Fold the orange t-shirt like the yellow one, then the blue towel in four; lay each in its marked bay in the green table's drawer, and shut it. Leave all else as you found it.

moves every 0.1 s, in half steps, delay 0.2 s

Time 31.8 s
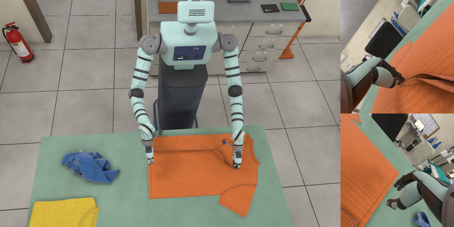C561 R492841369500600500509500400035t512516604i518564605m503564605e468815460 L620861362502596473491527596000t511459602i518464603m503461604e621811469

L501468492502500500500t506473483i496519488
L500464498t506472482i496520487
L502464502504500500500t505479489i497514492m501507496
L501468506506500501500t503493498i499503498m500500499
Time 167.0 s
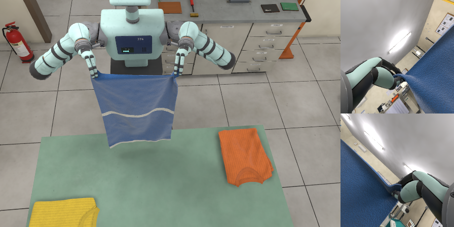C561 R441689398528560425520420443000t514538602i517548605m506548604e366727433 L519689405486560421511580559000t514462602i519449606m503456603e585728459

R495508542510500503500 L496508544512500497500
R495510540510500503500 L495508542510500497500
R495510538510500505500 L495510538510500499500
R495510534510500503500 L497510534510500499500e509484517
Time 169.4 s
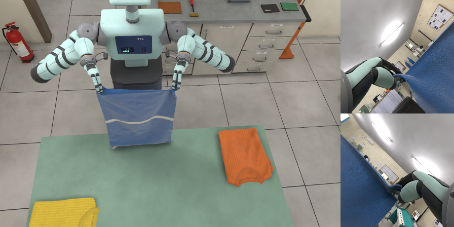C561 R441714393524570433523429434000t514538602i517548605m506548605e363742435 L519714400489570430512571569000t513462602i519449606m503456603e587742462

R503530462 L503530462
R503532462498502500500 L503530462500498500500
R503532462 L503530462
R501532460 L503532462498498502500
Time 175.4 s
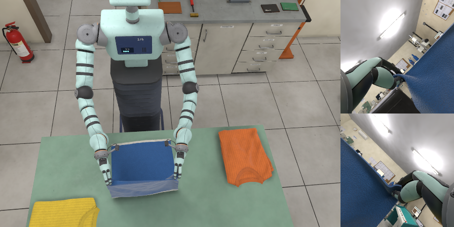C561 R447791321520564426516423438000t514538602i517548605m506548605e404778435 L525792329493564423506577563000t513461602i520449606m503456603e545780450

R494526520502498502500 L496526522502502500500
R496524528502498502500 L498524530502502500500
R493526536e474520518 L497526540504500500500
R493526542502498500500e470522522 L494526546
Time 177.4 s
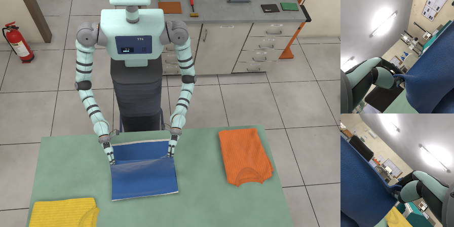C561 R442828358522571433522430433000t514538602i517548605m506548605e391803468 L520828370490571430510570570000t513461602i520449606m503456603e547805488

R495530536502498502500 L497530540502500500500
R495530536 L497530538502502500500
R495530534504498500500 L495530536504502500500
R493530532 L497530536
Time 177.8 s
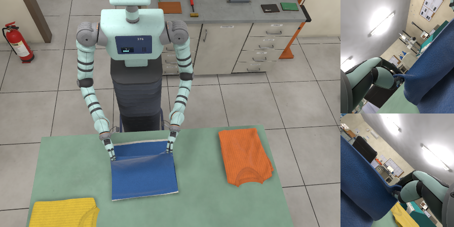C561 R441836366522573435524431431000t514538602i517548605m506548605e393806476 L519836379490573432511569572000t513461602i520449606m503456603e545808496

R495528532502500500500 L497528534502502498500
R495526532502498502500 L495526534502502498500
R496526528502498502500 L495524532504502500500
R496524526502498500500 L498524530
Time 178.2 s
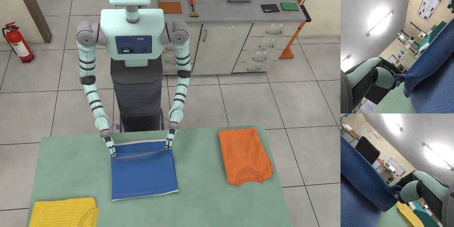C561 R440843373523574437525433430000t514538602i517548605m506548605e395809482 L518843387489574434513567573000t513461602i520449606m503456603e542810503

R496522526502498500500 L498522528502502500500
R496522526 L496520528
R494520522502500502500 L496518524502502498500
R496518520 L498518522
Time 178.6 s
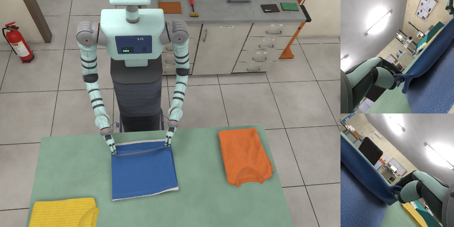C561 R439849379523575438526434430000t514538602i517548605m506548605e398810488 L517849393488575435514566574000t513461602i520449606m503456603e539810507

R497516518502498500500 L498516522502500500500
R497514516502498500500 L498512520502500500500
R497506510 L499506512
hold
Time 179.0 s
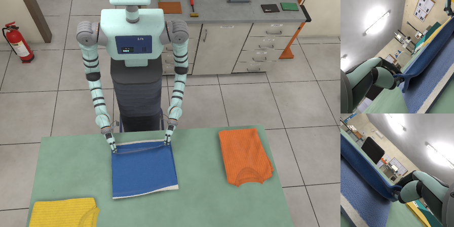C561 R438854383523576440527435429000t514538602i517548605m506548605e400811491 L516854398488576437514565575000t513461602i520449606m503456603e537811511

hold
hold
R500500504 L500500500
R498502506500502500500 L500502502
R497504508 L500502502500498500500
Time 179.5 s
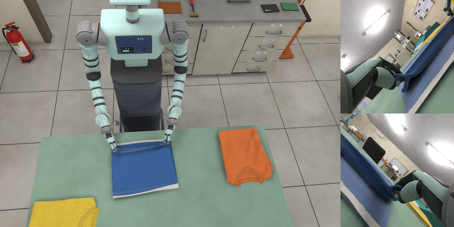C561 R438855384523576440527435429000t514538602i517548605m506548605e400811492 L516854398488577437514564575000t513461602i520449606m503456603e537811511

R497504512500502500500 L502504502
R499504512 L502506502500498500500
R499506512500502500500 L500506502
R497506512500504500500 L500506502500498500500
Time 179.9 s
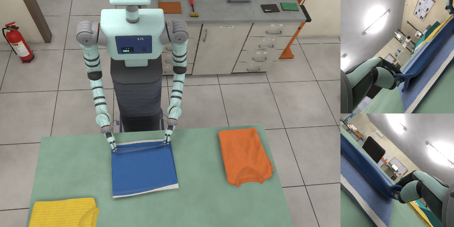C561 R438856386523576440526435428000t514538602i517548605m506548605e403811494 L516856399489577437514564575000t513461602i520449606m503456603e535811510

R497506510e521502512 L502504500
R499504510e517500509 L502504502500498500500
R499502508500502500500t504526484i499478489m498489494 L500502502t505471481
R498500504502502502500t502520489i499482492m498491496 L500500502502498498500t503478488i497522490m501506497
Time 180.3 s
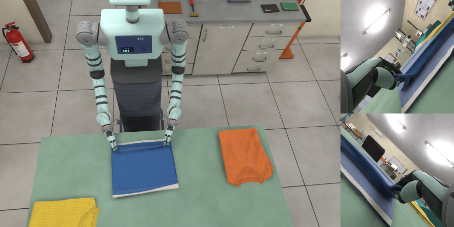C561 R438858388522576439525435428000t514538602i517548605m506548605e407812496 L516858398489576436513564575000t513461602i520449606m503456603e532811510

R498500502504502502500t502517492i499485494m499493497 L502498502504498498500t501496498i498511496m501499500
R498498502506502502500t501511495i499488495m500495497 L502496502506498498500t500509502i498502499m501494502
R500496502506502502500t500499500i500496498m500499499 L500498502506498498500t500510502
R500496500506502502500t500488502i501504500m500505500 L500498502506498500500t500514502i499498499m501492501
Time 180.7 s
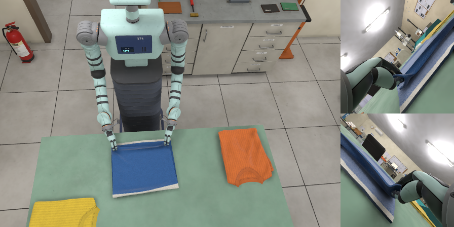C561 R438859389520578441525437426000t513538602i517549605m504548605e405811496 L516858399491578438512563577000t513463602i519449606m503454604e533811510

R500496502506502500500t500490502i501502500m500503500 L500496502506498500500i499499500m500496501
R500496502508500501500t499484502i500508500m500508500 L500496502508498499500t500511500i500493500m500493500
R500498502508500503500t500494501i500503500m500503500 L500498502508498499500t500502500i500497500m500498500
R498498502506502502500t500492500i500507500m500507500 L500498502506498498500t500504500i500493500m500494500
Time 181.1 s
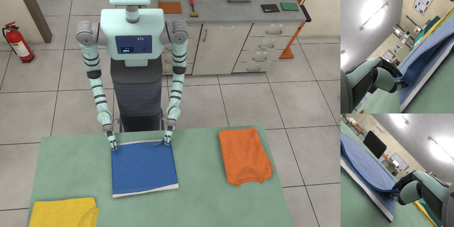C561 R438859389518581444524441423010t513529604i518551605m503552605e396810494 L516859399492581442511559580016t513476604i517448605m504447605e536811510

R500498502506502502500t500499500i500502500m500502500 L500496502506498498500t500501500i500497500m500497500
R502498504506500502500t500494500i500506500m500506500 L500496502506500500500t500504500i500494500m500494500e525496492
R500498504504500500500 L500498502504500500500e523496494
R498498506506500500500 L502498506504500498500e518496497
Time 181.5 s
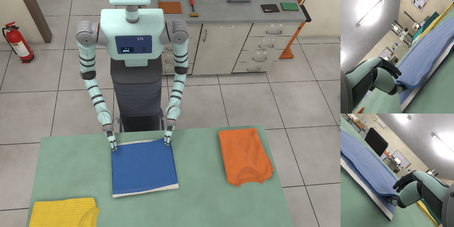C561 R437859389516584448525446420024t513521604i518557605m503557605e390809490 L516859399494584446510554583026t513480604i517442605m504442605e540810509

R499498510506500502500 L501498510506500498500e520496500
R497498514508500503500 L501498512508500499500e524496500
R497500518510500503500 L503500516510500499500
R497498518510500503500 L503498518510500499500
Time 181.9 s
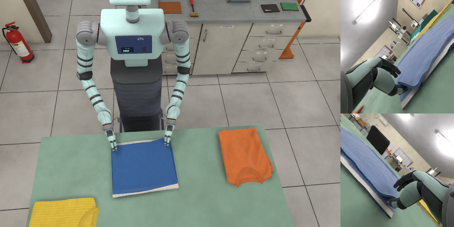C561 R437859391515586452525449417032t513517604i518561605m503561605e386808489 L517859401494586450510550586032t513483604i517438605m504438605e544809509

R496498520510500503500 L504498520510500499500
R496498524510500503500 L504500524512500499500
R496498526512500503500e471486492 L504498526512500499500
R494498528514498505500e467484489 L506498531512502499500
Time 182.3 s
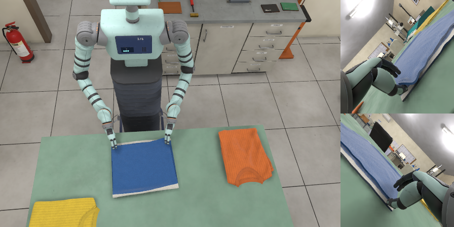C561 R436860395513590458526457414032t513517604i518561605m503561605e380806489 L517859405495590457511543590032t513483604i517438605m504438605e550808510

R494498530514496505500e470486496 L505498535514504499500
R493498534514494503500e470486498 L509498537514506499500
R493496536514494503500e468484497 L511496539514506499500
R492494529512496505500e472484498 L509494535512504499500
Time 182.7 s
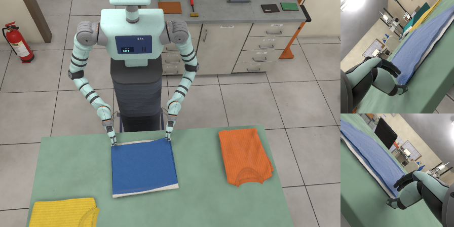C561 R435860402510594468529466410032t513517604i518561605m503561605e374803487 L519860413496594466513534593032t513483604i517438605m504438605e558805512

R492490525508496503500e476486498 L510490527508504499500
R492474519 L510474521506504498500
R493460515502498500500 L513458517
R491456507504496502500 L513456509502504500500
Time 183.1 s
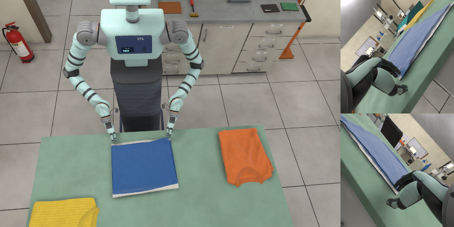C561 R433858409509596475533473409032t513517604i518561605m503561605e368800488 L521858420496596474517526595032t513483604i517438605m504438605e565801514

R492458501504492502500 L514460503502508498500
R494462500504490500500 L514462497504510498500
R494466498506488502500 L514466495506510498500
R494468496506490502500 L515468493506510498500
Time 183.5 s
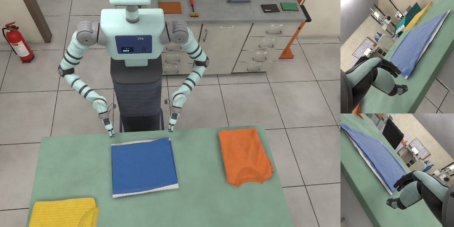C561 R431849410509597478537476410032t513517604i518561605m503561605e361795485 L524849422496597476521524595032t513483604i517438605m504438605e573795512

R494470496504490502500 L513470491504510500500
R496472498504490502500 L513472491504510500500
R496474498504492500500 L511474491504508498500
R496478498504494500500 L511478489504506498500
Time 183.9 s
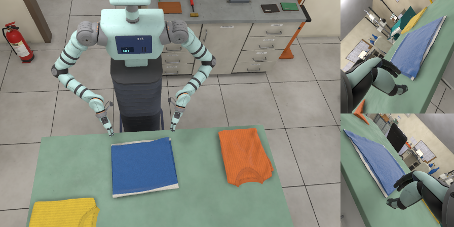C561 R430843409509598482545480413032t513517604i518561605m503561605e356788479 L527843420495598481528520594032t513483604i517438605m504438605e581788507

R496482496504494502500 L509480489504506500500
R498488498 L506486495502504500500
hold
hold
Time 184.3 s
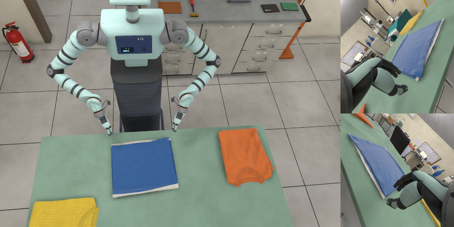C561 R430839408508599485549483415032t513517604i518561605m503561605e354785475 L529839418494599484533517593032t513483604i517438605m504438605e585783502

hold
hold
hold
hold
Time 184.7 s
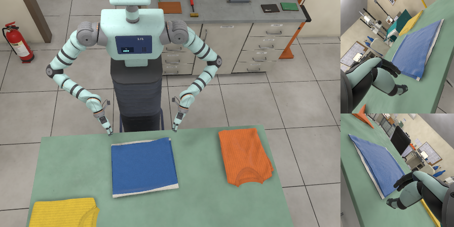C561 R430839409508599485549483415032t513517604i518561605m503561605e354785475 L530839418494599484533517593032t513483604i517438605m504438605e585783502

R502498500
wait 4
R500496502
Re493500493 Le506502495
R498496502e491506493 L498496502e511506493
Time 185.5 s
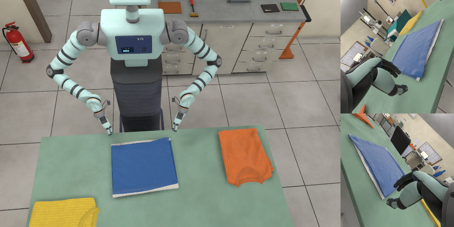C561 R430839408508599485549483415032t513517604i518561605m503561605e354785475 L529839418494599484533517593032t513483604i517438605m504438605e585783502

Re490514495 Le510512495
R500494500e491514493 L500494500e510512495
Re491516491 Le512516495
R500494502e489518491 Le512518495
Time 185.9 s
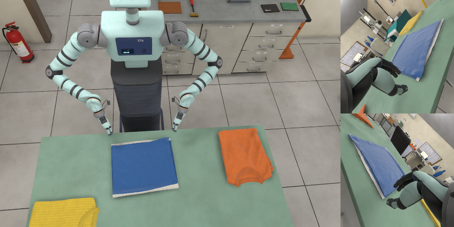C561 R430839408508599485549483415032t513517604i518561605m503561605e352787473 L529839418494599484533517593032t513483604i517438605m504438605e587785501

Re489520489 L500494502e515518493
Re489522489 Le515518491
Re489522489 Le515518491
Re489520487 Le513518491
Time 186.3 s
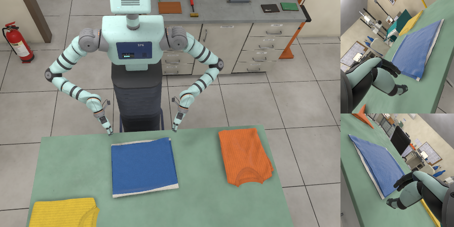C561 R430839409508599485549483414032t513517604i518561605m503561605e350792471 L529838417495599484533517593032t513483604i517438605m504438605e590789500

Re489520487 Le513518491
Re489520487 Le513516489
Re489520485 Le513516489
Re491520485 Le513516489
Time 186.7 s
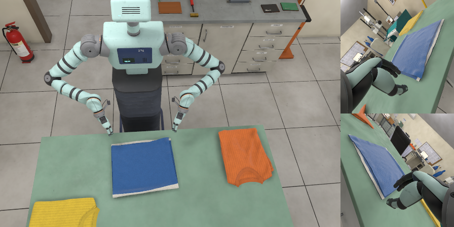C561 R430839408508599485549483414032t513517604i518561605m503561605e348797468 L529838417494599484533517593032t513483604i517438605m504438605e593793498

Re491518485 L500498502e513514489
R500498502e491518485 Le513512489
Re491518483 Le511514487
Re491518481 Le513512487
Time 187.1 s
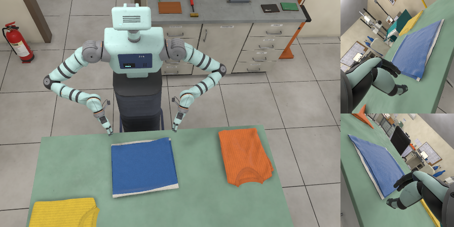C561 R430839409508599485549483415032t513517604i518561605m503561605e346801465 L529838417494599484533517593032t513483604i517438605m504438605e595797495

Re493514485 L500498502e509510489
R500498502e495508490 Le507506493
Re496504494
R500500502 L498500502
